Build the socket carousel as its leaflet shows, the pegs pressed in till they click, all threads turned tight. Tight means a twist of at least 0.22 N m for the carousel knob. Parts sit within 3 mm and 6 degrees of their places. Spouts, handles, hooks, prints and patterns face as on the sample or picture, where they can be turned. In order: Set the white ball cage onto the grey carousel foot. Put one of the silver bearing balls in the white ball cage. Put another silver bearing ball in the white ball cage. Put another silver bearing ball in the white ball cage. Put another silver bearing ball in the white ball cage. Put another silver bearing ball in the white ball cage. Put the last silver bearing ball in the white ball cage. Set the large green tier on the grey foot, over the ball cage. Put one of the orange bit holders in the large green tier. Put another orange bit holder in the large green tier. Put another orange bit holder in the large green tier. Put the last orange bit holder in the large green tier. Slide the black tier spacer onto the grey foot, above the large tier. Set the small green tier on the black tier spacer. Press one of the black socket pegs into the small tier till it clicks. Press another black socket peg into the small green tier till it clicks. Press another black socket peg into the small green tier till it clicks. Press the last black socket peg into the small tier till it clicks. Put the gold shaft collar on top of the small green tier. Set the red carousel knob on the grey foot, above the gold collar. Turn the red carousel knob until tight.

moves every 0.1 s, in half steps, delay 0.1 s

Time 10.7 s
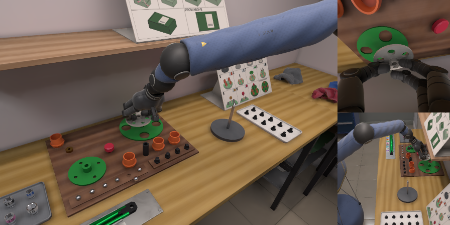C534 R481616424466580549409485461009t500481659i515520661m485503658e616511377

R602468517e598488510
R600468518e598490506
R600470518e598494504
R600468518e599496500
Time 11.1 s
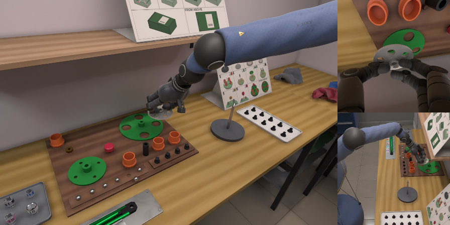C534 R503610428466580549409485461009t500481659i515520661m485503658e639508377

R598468518e599500498
R598468520e598502496
R600470520e600506493
R598470518e604524503
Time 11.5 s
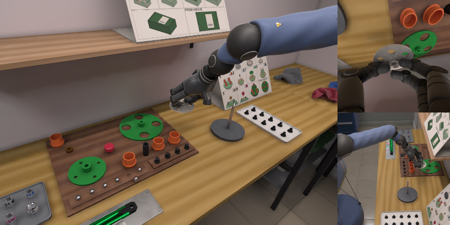C534 R524603432466581548409485461009t500481659i515520661m485503658e661507376

R600470518e607544514
R598472518e604540507
R598474518e598530494
R583482514e582532494
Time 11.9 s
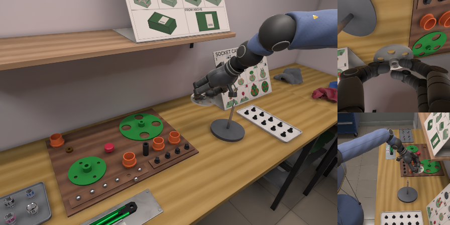C534 R546598437466581548409485461009t500481659i515520661m485503658e683514376

R566494510t500506497i500490495e569550512
R537502507e539544518
R512500502
hold
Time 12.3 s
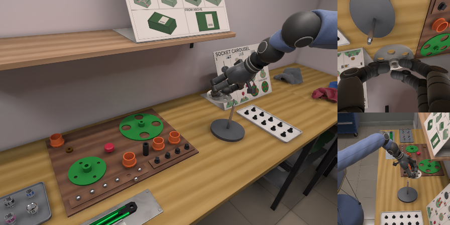C534 R558598439466581548409485461009t500480659i515520661m485503658e693521377

hold
hold
hold
R521498493
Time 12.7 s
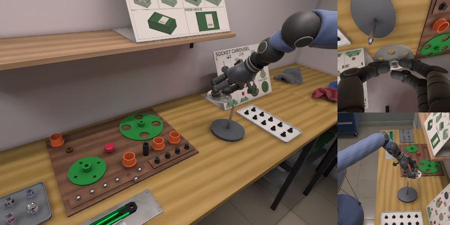C534 R558597439467581548409485462009t500480659i515520661m485503658e692521377

R545500487
R560502483498500500500
R560504483
R548502485e549520487
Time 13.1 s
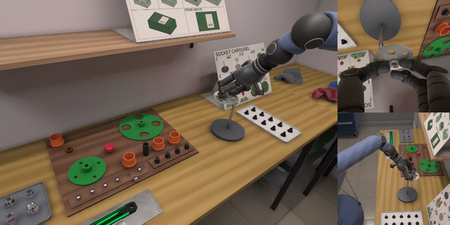C534 R568598437466581548409485462009t500481659i515520661m485503658e704526375

R532502487
R515510492
R505524495
R500526498
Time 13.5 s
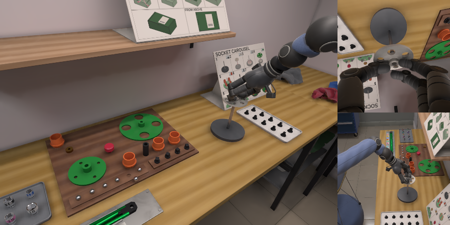C534 R574600435466581548409485462009t500481659i515520661m485503658e708528374

R500522498
R500514498
R499510496
R499504496
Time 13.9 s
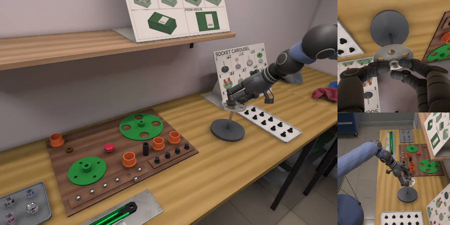C534 R574605435467581548409485462009t500481659i515520661m485503658e708530375

hold
hold
hold
hold
hold
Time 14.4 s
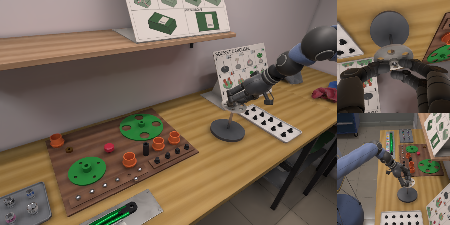C534 R574606435467581548409485462009t500480659i515520661m485503658e708530375

R497496496
hold
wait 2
R500504498
R500510498e500506502
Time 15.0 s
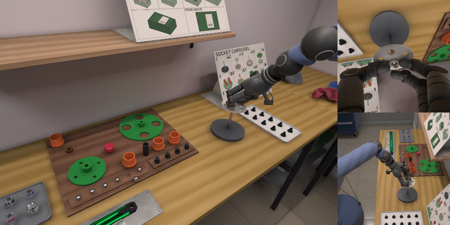C534 R574606435467581548409485462009t500480659i515520661m485503658e708530375

R498508498493500493500e486492502
R498500498486500488500e469482507
R496502499482500485500
R496506501482500485500
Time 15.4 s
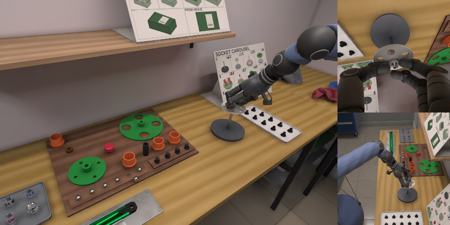C534 R574608435471586542408488463009t500480659i515520661m485503658e702527376

R498508500482500485500
R498510500484500486500
R498520500491500491500
R500532498e489508510
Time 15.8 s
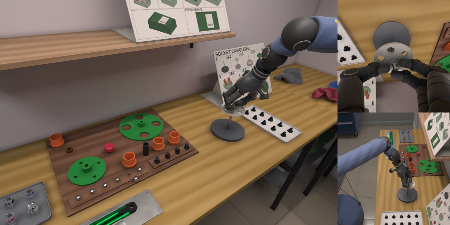C534 R573611435480593530407492464009t500480659i515520661m485503658e694524379

R502542498
R499548496
R499558496500500500500t500505498i500489494
R499560496e501530520
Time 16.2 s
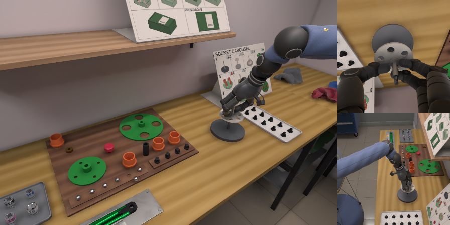C534 R574621435481594530407493464009t500481659i515520661m485503658e693528382

R500554498e500526516
R499544496e502522514
R499532496
R500520498
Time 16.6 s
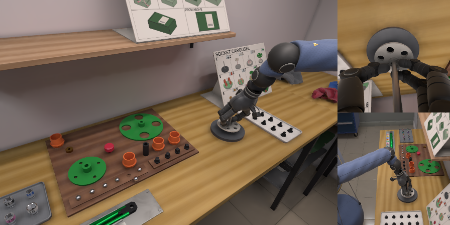C534 R573633435481594530407493464009t500480660i515519660m485503658e693532385

R500510498
hold
hold
Rt500505498i500493497
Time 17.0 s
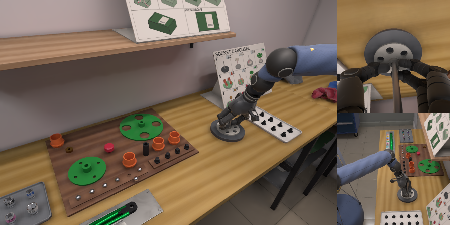C534 R573635435481594530407493464009t500480660i515519660m485503658e693533385

R500496498500498500500t500502499i500498499
Rt500499500i500501500m500501500
R500494498500502500500t500497500i500502500m500502500
Rt500496500i500504500m500504500
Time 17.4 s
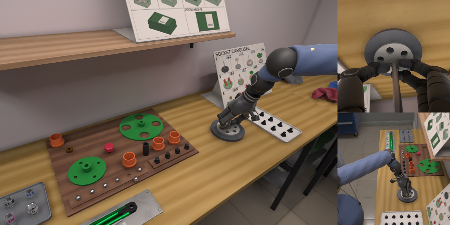C534 R574635435481594530407493464011t500479660i515520660m485504658e693533385

R499492496t500494500i500506500m500509501
R500484498t500493499i500509500m500520502
R501474494t500496499i500505500m500518502
R508466475t500498499i500501500
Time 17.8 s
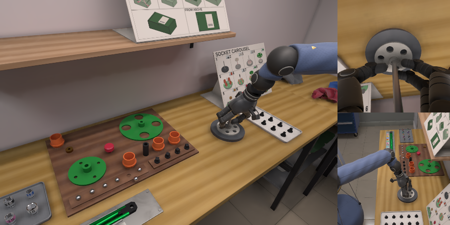C534 R574632435481594530407493464030t500472660i515528661m485520659e693532385

R513464450t500500499m500506500e523486480
R495466424498496498500m500503500e505476481
R468472408495492497500e478470489
R446480407493490495500e453468499
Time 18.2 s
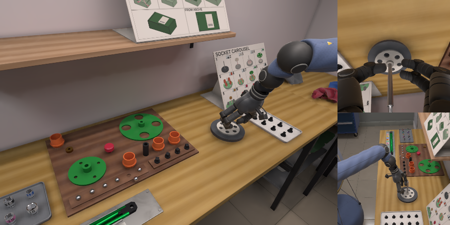C534 R572626421481594528408493462032t500472659i515526660m485526660e694527381

R436488410491488493500e440468503
R431492415491486493500e430470506
R427494416491486493500e422472507
R422492421491486493500e416474506
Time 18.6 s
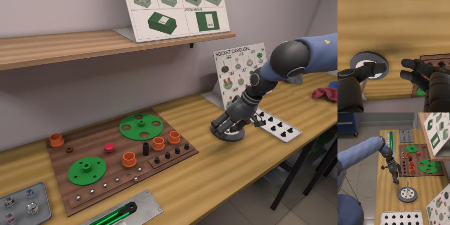C534 R558624403483596522411495454032t500472659i515526660m485526660e679519381

R418494423489486494500e410476505
R415492430489486494500e406480504
R411494434491484493500e399482503
R406494441491484493500e395486499
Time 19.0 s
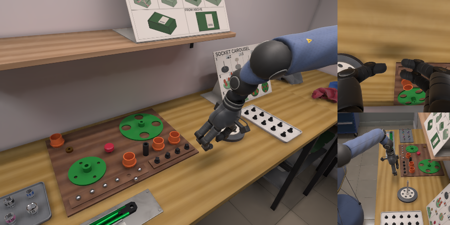C534 R540623388487598514416496445032t500472659i515526660m485526660e657513381

R405494443491486493500e392488496
R402494450493486493500
R400494454493486493500
R399494458493486493500e387498486
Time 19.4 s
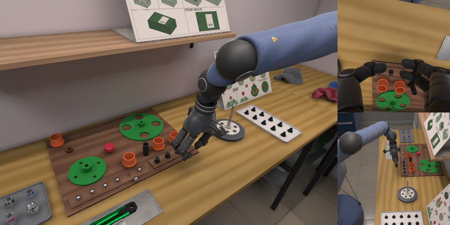C534 R519622377492599507422498437032t500472659i515526660m485526660e633510379

R397496461493486493500e384498479
R397500461495486493500e383502475
R397506459495488493500e383510473
R401516458495490495500e389518474
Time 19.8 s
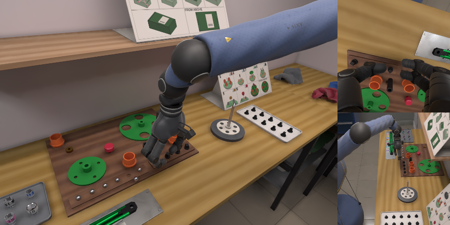C534 R498623369498600501429500430032t500472659i515526660m485526660e607510373

R407526457497492496500e396524477
R426534462e417528486
R449536469e443528496
R475524481
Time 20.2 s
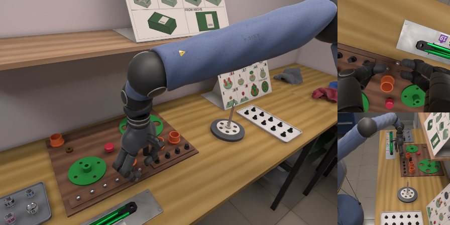C534 R482630361501600500431500427032t500472659i515526660m485526660e589514369

hold
R500498498
hold
hold
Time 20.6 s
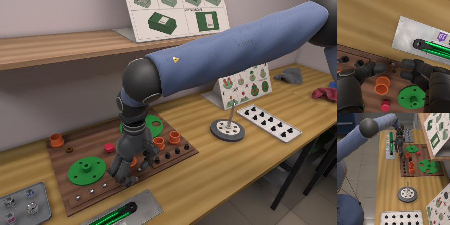C534 R480631361500600500431500427032t500472659i515526660m485526660e588515369

hold
hold
R500500498
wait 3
R502520498t500505500i500495500m500496501
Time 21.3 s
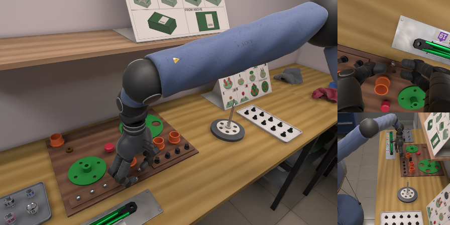C534 R480631361500600500431500427032t500472659i515526660m485526660e588515369

R503540495
R504540497500498500500t500505500i500495500m500495500
R502524498t500503500i500495500m500495500
R499512496t500502500i500495500m500495500
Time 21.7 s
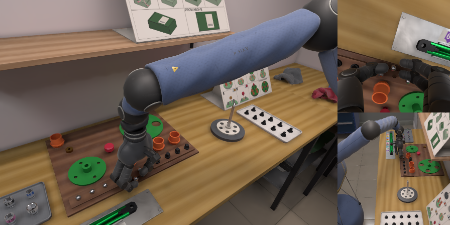C534 R481638361500600500432500427023t500477659i515521660m485522660e587519372

R499506496t500503500i500495500m500495500
Rt500503500i500494500m500495500
Rt500504500i500495500m500495500
Rt500504500i500494500m500495500
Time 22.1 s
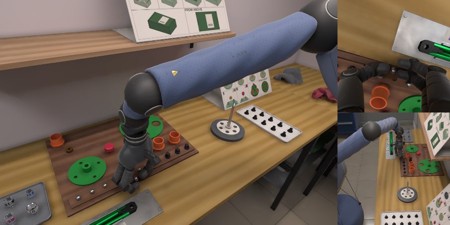C534 R481640360499600500432500427013t500480659i515515661m485516660e587520373

Rt500504500i500494500m500495500
Rt500504500i500494500m500495500
Rt500500499i500499499m500499499
Rt500502497i500500498m500498498
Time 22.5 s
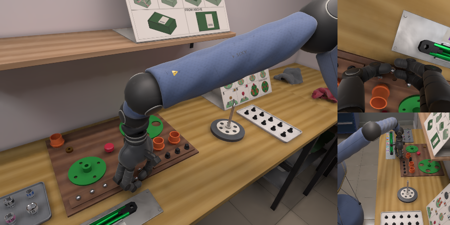C534 R481640361499600500432500427005t500483660i515509661m485512661e587520373

R498492498
R500480500t500504498i500498499m500497499
R511462506e515480492
R524450515500502500500e531472493
